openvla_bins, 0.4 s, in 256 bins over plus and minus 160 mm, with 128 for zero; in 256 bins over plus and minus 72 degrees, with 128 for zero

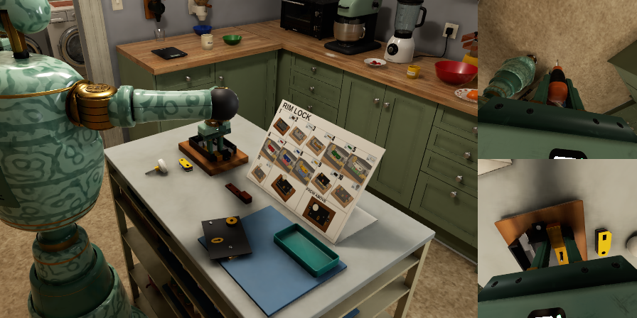R -87 -24 1473, 0 85 52, -82 30 -49, 28. L -897 -375 1623, 0 86 51, 34 -48 81, 28. Base. Camera 797, 0 -86 -52

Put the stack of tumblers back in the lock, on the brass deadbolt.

126 108 115 128 125 126 66 128 128 128 128 128 128 0 128 128 128
